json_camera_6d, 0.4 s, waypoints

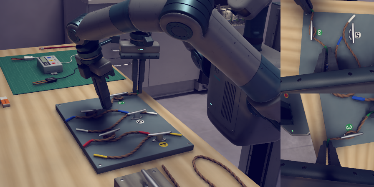R -10 -15 1308, -5 91 40, -99 1 -16, 7. L -106 31 1177, 19 79 58, 63 35 -69, 6. Camera 553, 5 -91 -41
{"right": {"position": [-0.010, -0.015, 1.308], "rotation": [0.157, 0.405, -0.901, -0.986, 0.015, -0.165], "gripper": 0.007}, "left": {"position": [-0.106, 0.031, 1.177], "rotation": [0.752, -0.497, 0.434, 0.631, 0.348, -0.694], "gripper": 0.006}}

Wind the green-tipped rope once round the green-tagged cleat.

{"right": {"position": [-0.006, -0.013, 1.305], "rotation": [0.138, 0.406, -0.903, -0.989, 0.015, -0.145], "gripper": 0.000}, "left": {"position": [-0.132, 0.026, 1.188], "rotation": [0.773, -0.486, 0.408, 0.602, 0.356, -0.715], "gripper": 0.000}}
